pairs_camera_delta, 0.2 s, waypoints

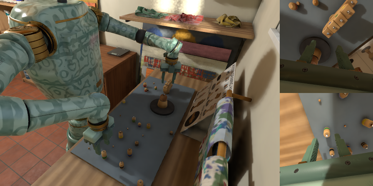R -144 207 613, -3 82 58, 47 -49 73, 41. L 167 -71 947, -5 82 57, 100 4 2, 50. Base. Camera 617, 4 -82 -58

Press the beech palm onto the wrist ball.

R: position x=+0 y=+0 z=+0 rotation rx=-0.1 ry=+0.1 rz=+0.0 | L: position x=+6 y=-8 z=+15 rotation rx=+0.1 ry=+7.5 rz=+5.0 | base forward=+0 left=+0 turn_left=+0.0
